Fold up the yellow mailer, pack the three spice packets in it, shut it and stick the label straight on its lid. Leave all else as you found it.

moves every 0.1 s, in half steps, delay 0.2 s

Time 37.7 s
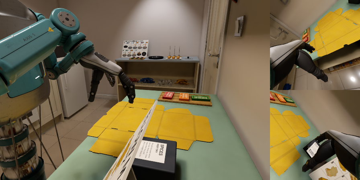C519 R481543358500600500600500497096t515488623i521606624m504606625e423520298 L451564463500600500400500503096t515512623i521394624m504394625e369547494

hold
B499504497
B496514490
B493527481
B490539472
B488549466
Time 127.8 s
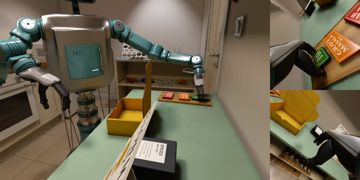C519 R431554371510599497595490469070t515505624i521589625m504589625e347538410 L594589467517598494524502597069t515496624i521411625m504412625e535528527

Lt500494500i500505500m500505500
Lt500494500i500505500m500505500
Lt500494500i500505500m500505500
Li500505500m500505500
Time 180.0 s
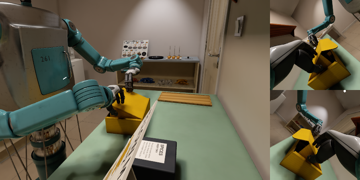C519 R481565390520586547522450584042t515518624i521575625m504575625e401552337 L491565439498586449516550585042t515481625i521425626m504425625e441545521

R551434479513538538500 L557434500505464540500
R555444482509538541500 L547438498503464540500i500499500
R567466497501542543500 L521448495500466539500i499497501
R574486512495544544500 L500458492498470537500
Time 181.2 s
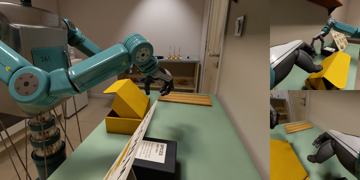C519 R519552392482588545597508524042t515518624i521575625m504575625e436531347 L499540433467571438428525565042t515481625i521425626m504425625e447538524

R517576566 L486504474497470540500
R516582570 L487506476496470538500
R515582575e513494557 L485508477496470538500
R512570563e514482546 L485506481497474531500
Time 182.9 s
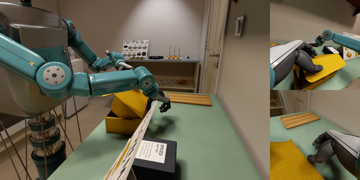C519 R521581416480587545598513517042t515518624i521575625m504576625e440531364 L484552428478556420407512534043t516482625i521425626m504424625e428546530

L496528499486502456500
L502530498487500460500
L514534499492500473500
L525538501497500486500t498499500e563458508
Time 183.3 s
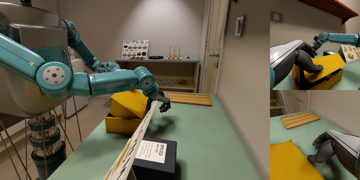C519 R521581416480587545598513517042t515519624i521575625m504576625e440531364 L482557428495553415416544533043t516482625i521425626m504425625e423545535

R500502500 L523526501t497499500e538480498
L510512500t495498499e516494497
Rt501497501
Lt494497499
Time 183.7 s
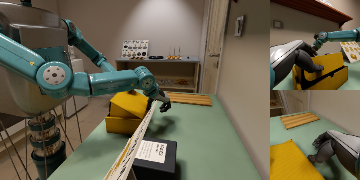C519 R522580416480587545598513517040t515520624i521575625m504576625e440531364 L485563427501549413423556531044t518483625i521425626m504425625e433537538

Rt501496501 Lt493497499
L500514502499500496500
Rt501496500 L493530506496502493500
L489530505500498500500t493497500
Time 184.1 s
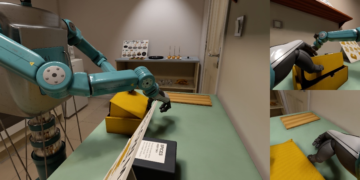C519 R522580416480587545598513517041t515520625i521575625m504576625e440531364 L485563427501550413423556531043t517483624i521425626m504425625e433537538

L488518501507492515500
Rt502497500 L485502487509492523500
Rt502497500 L488500492507492521500e380592441
L492502502506490519500t500495499m500504499e389578433
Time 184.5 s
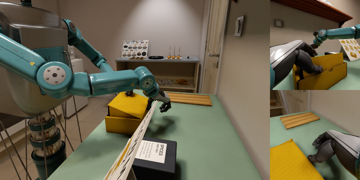C519 R522581416480587545598513517042t514518625i521575625m504576625e440531364 L483568428502550413421554529045t513484624i521425626m504422626e430540537

L495504505508490519500t502496500m500505499e419552438
Rt499501500 L497504503508490519500m499507499
Rt499502500 L496504499508490519500t503500501m499507499
R500500500 L493502497506490519500t503502501
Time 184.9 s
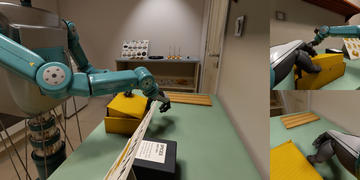C519 R521581416480587545598513517044t516516625i521575625m504576625e440531364 L480568427500554416413541526042t511480624i521425626m505421626e409555525

L493500495510486526500t503503500m500506499
L492502493514484536500m500505499
L493506495514486534500
L496512499510494526500
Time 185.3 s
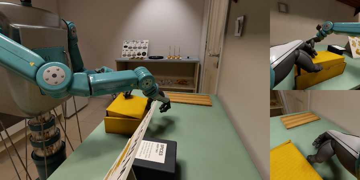C519 R521581416480587545598513517043t515518625i521575625m504576625e440531364 L479568427498559419406526521041t514481625i521425626m504425625e401560515

L498518500506502517500m499502499
L498522502505508511500
L498516502m499500500
L500506500500504502500
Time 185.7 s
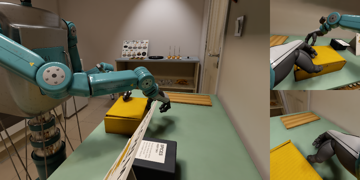C519 R521581416480587545598513517043t515518625i521575625m504576625e440531364 L478570427490564424402505517041t515482624i521425626m504427625e401562508

Lm500499500
hold
R502496498t500503500i500497500m500498500 L500498500t500498500i500503500m500501501
R507464484t500506500i500495500m500495500 L500480502t500495500i500506500m500503501
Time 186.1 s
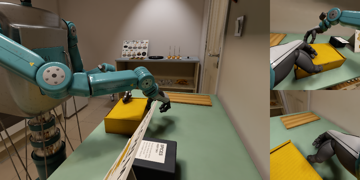C519 R521581416480587545598513517043t515518625i521575625m504576625e440531364 L478572427486565425402503520041t515482624i521425626m504427624e403562509

R513424464i500495500 L501460504t500495500
R502408446497502497500t500505500i500495500m500495500 L504450518t500499500i500501500m501500500
R485418432496504493500t500503499i500498499m500499500 L508452535t500494499i500504499m500502500
R464450428491510479500t500511497i500493498m500497499 L511460541502500500500t500499500i500501500m500501500
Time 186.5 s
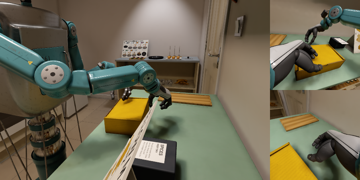C519 R523573413481587545598513517034t516522625i521571625m504571625e441529361 L478568428486564425402503520034t515478624i521430626m504430625e404562509

R451480429485516469500t500501500i500499500m501500500 L515468538506500499500t500497500i500503500
R439500428483522459500t500507499i500495500m500497500 L520474534512500497500t500500501i500499500
R434508423481524451500t501512497i499492498m500495499 L528478533522500497500
R429514421478526448500t500499500i500501500m500500501 L536484531532500495500t500501500
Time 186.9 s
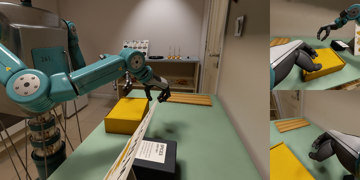C519 R517561398497592539600500509022t516530623i521565624m504569625e431534344 L480560435487566426402503520029t515476624i521432625m504431625e409560515

R427514422478528446500t499492502i500506502m500501501 L541488526537500492500
R427516422478528446500i500507502 L542492521537498492500
R429516421476526446500e354544498 L541492520537498492500
R434516425476526448500 L539492518537500492500
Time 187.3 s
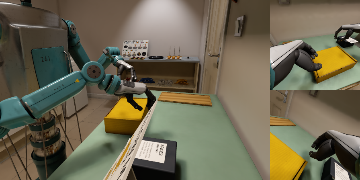C519 R504563380538590522593463493020t516531623i521565625m504567625e405547331 L487556442490580441402503521030t515476625i521431625m504431625e421556518

R440516431479524451500e363544565 L535494519535500492500
R445516438480522457500 L531496518531500493500
R457516452485518469500 L523496513523500495500
R470514466489512478500 L518496506516500497500
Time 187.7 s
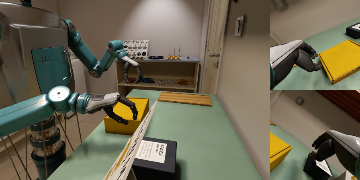C519 R492564364571571499570430486026t515526625i521568626m504567625e375556335 L495555447495593464402503521030t515476624i521431625m504431625e434551516

R477514472490510482500e460518595 L513498505512500497500
R478514474490510484500e472512576 L513500505512500497500
R478514476493510485500e480502529 L514498507512500497500
R480512476493510485500e488492474 L513498505514500497500
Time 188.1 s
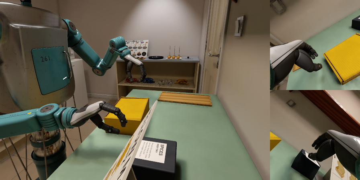C519 R485566354582555485553416487026t515526625i521568626m504567625e360561355 L500555450498597477402503521030t515476624i521431625m504431625e440548515

R487526476496508493500e496490464 L523496509521500495500
R495546479499506504500 L532496513529500493500
R501540485500504508500 L525496513523500495500
R501520494
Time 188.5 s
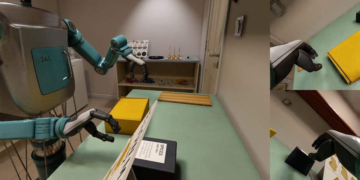C519 R481570349585547477545412487026t515526625i521568626m504567625e357560354 L503555452500599489402503521030t515476624i521431625m504431625e445546514

L500500502502500500500
hold
R502500500
R520500496
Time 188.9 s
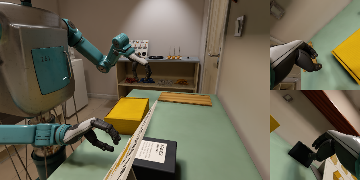C519 R481575347583550476548413487026t515526625i521568626m504567625e358560354 L507554454502600499402503522030t515476624i521431625m504431625e448543513

R541500489
R552500484
R552500484
R535500490
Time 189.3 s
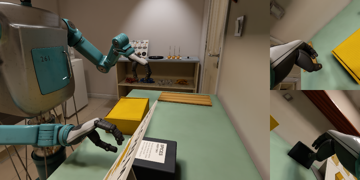C519 R485575346583550476548413486026t515526625i521568626m504567625e362561354 L507554454503600500402503522030t515476624i521431625m504431625e448543513

hold
hold
hold
R500500500t500503500i500498500m500498500
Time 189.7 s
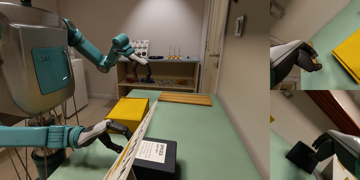C519 R492575344583550476548413487026t515526625i521568626m504567625e369562353 L507554454502600499402503522030t515476624i521431625m504431625e448543513

Rt500506500i500494500m500495500
Rt500506500m500494500
Rt500506500i500494500m500494500
Rt500505500i500494500m500494500
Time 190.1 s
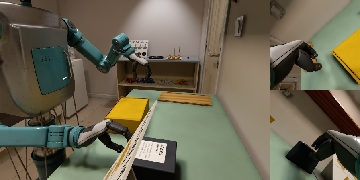C519 R492575344583550476548413486019t515530625i521564626m504564626e369562353 L507554454502600499402503522030t515476624i521431625m504431625e448543513

Rt500505500i500494500m500494500
Rt500505500i500493500m500494500
Rt500505500i500493500m500494500
Rt500505499i500498499m500499499
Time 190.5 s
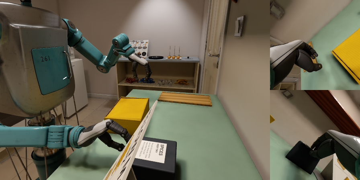C519 R492575344583550476548413486006t515536625i521557626m504557626e369562353 L507554454502600499402503522030t515476624i521431625m504431625e448543513

Rt500504498i500495498m500497498
Rt501511496i500491496m500495497
Rt502516494i499486495m501492497
R500502500t502518493i498485494m501492496
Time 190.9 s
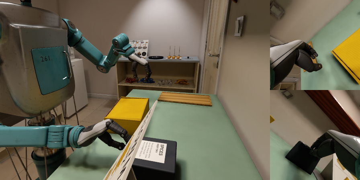C519 R492575344583550476548413487002t515539624i521555626m504556626e369562353 L507554454502600499402503522030t515476624i521431625m504431625e448543513

Rt502516494m501492496
R494500501m500492496
R484492503t502515494
R477486507500500498500
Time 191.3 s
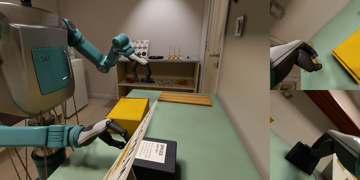C519 R492574344584549476547413487000t515542623i519554626m505555625e369562353 L507554454502600499402503522030t515476624i521431625m504431625e448543513

R469478509498500492500t502515494
R473462506496500480500
R481444506491500469500i501488495m501495498e492490465
R489430515491500467500
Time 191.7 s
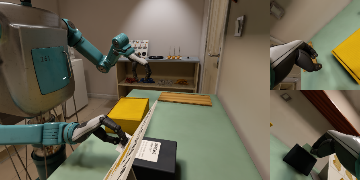C519 R488570345585546475544411487000t515542623i519552625m504552625e365561353 L506554454503600499402503522030t515476624i521431625m504431625e448543513

R494424530492500473500
R499446562497498488500
R499476597501498504500
R499492617503496512500e499516580
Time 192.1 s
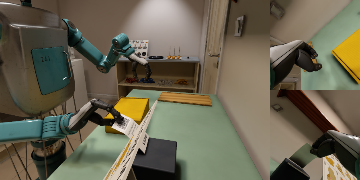C519 R486555350593526473525403493000t516542623i521552625m505553625e364560348 L507554454503600499402503522030t515476624i521431625m504431625e448543513

R501494623503496514500e509510557 L500500500
R501496623503496514500e520508536
R501498623505496513500e532506526
R499498625503496516500e544506521
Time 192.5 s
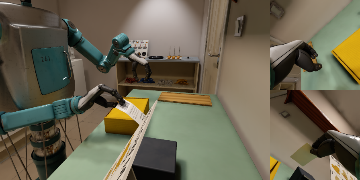C519 R486553374591534476533406491000t516542623i521552625m505553625e365563362 L507554454502600499402503522030t515476624i521431625m504431625e448543513

R499498625503496516500e556506520
R499500623503496516500e555504537
R500498619503496516500e539500565
R500496582502496510500
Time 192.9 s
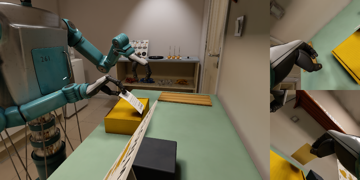C519 R485554401587544479543410490000t516542623i521552625m505553625e374565368 L507554454502600500402502522030t515476624i521431625m504431625e448543513

R500498535
hold
hold
hold
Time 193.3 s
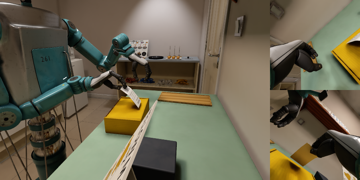C519 R485553415585550481548413489000t516542623i521552625m505553625e379564378 L507554454503600499402503522030t515476624i521431625m504431625e448543513

hold
R500502498500500502500
hold
hold
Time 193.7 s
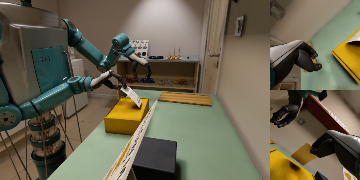C519 R485553415585550481548413489000t516542623i521552625m505553625e379564378 L507554454503600499402503522030t515476624i521431625m504431625e448543513

R494520501498504500500
R489540505496506501500 L499502496
R485546505496504501500 L495506479
R484542503t502516493 L490512457
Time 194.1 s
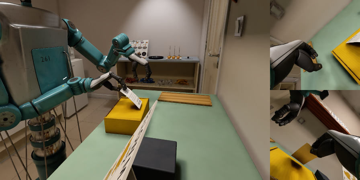C519 R484556415584550479549414489000t516542623i521552625m505553625e379564378 L507554454503600499402503522030t515476624i521431625m504431625e448543513

R484540502 L484518438
R486540503 L481520424
R486540503 L481522416
R490538502 L481524414
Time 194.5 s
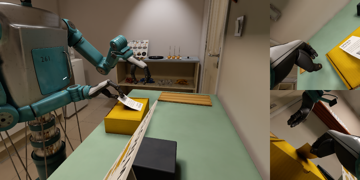C519 R481565416584550478549413490000t516542623i521552625m505553625e377565377 L504557444502600500402502522030t515476624i521431625m504431625e449545507

R494524501 L480530408502500508500
L481534406503500516500e523484429
L485536415503500516500e534470449
L490536437503500512500e522476462
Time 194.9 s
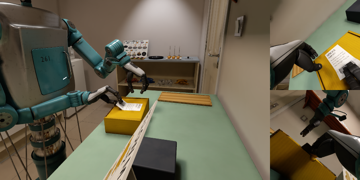C519 R479572416584550478549413490000t516542623i521552625m505553625e377565376 L500563425498600501402498522030t515476624i521431625m504431625e450547492

R500500500 L492536463500500508500e503494477
L494534483
L497536495
L499532496
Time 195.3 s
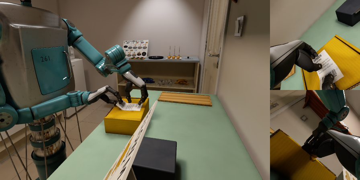C519 R479572416584550478549414490000t516542623i521552625m505553625e377564376 L497571413490599503403490521030t515476624i521431625m504431625e454543483

L496528499i501498501
L494526499i501496502
Li501494502m500496502
Li502493502
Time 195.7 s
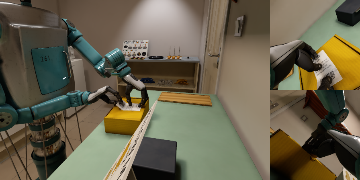C519 R479572416584550478549414490000t516542623i521552625m505553625e377564376 L498573412493600501403493521027t515476624i520435624m504433624e453544483

Rt502512495i499491496m500496498 L492526500503502505500m500495502
R500498500t501504499i500497499m500499500 Li502491503
R500496500t500499500i500501500m500501500 Li502491503m500494503
R500494500t500499500i500501500m500501500 Li502490503
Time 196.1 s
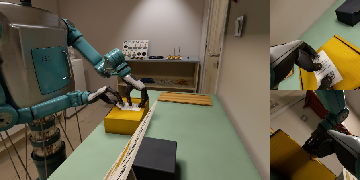C519 R479572416584550478549414490000t516542623i521552625m505553625e377564376 L498573412493600501402493521027t515476624i521435624m504433624e453544483

R502494500t500499500i500502500m500502500 Li502489503m500494503
R502494500t500499499i500503500m500503500 Lm500494503
R498494500t500496499i500508500m500506500 Li502488503m500493503
R488496503t500494499m500506500 Li503488502
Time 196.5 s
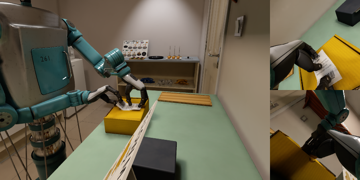C519 R479571416584550478549414490001t516538624i521554625m505555625e377564376 L498573412493600501402493521028t515476624i521434625m504432625e453544483

R477498505t499495499 Li503487502
R467498507t499497499i500502500m499503500 Li503487502m500493502
R463496510500500500500t499500499 Li502486502m500492502
R462498513 Li501483503m499490503
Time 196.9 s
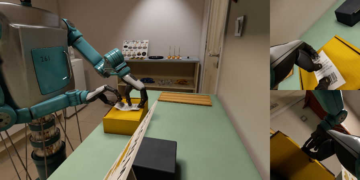C519 R477570417584550477549413490018t516529624i521561625m505561625e375564376 L497573412493600501403493522027t515476624i522435625m504433625e453544483

R462498513t499501499 Li501479503m499488504
R470498511t499502499 Li501477504m499489504
Li500482502
Li500485502
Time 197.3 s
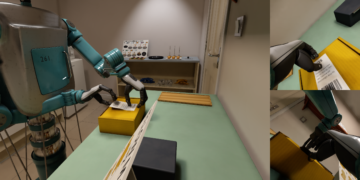C519 R471570418584549477549413490018t515529624i521561625m504562625e371564376 L497572411493600501403493522030t515476624i522433625m504431625e452544482

Rt500501501 Lm500495502
Rt500500501 Li500487501m500496502
Lm500497502
Rt500498501
